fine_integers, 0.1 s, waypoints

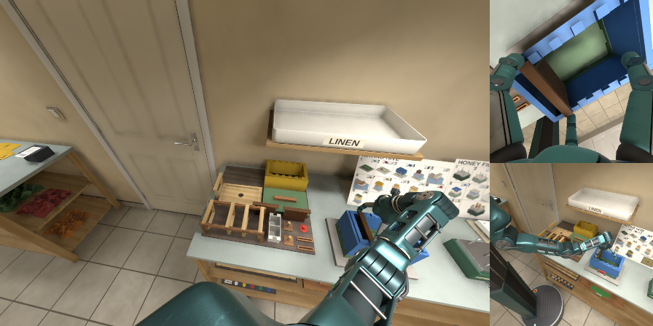R 681 21 1031, 12 -12 -99, -26 -96 8, 148, tips 0 -83 152, 75 43 151, -69 40 153. Base. Head 55 42. Camera 78 69 1641, 43 61 -67, 82 -57 0
68142,2128,103058,30076,-3927,2028,14780,0,-8310,15181,7503,4332,15128,-6926,3999,15270,0,0,0,9591,7322

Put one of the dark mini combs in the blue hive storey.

68134,2148,102766,30164,-3922,1852,13498,0,-8104,15277,7563,4293,15115,-6461,3777,15416,1,0,8,9488,7365
